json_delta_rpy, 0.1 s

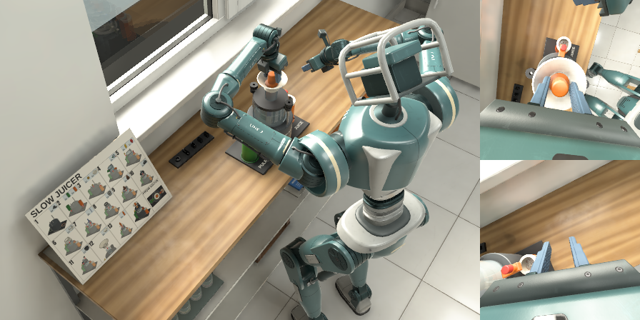R 542 -166 993, 64 5 -77, 9 -100 1, 36. L 475 59 1102, 9 -25 -96, -94 -34 0, 38. Base. Camera -565 865 2271, 53 -34 -78, -55 -84 0

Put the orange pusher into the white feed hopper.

{"left": {"position": {"x": 0.0, "y": 0.0, "z": 5.0}}}
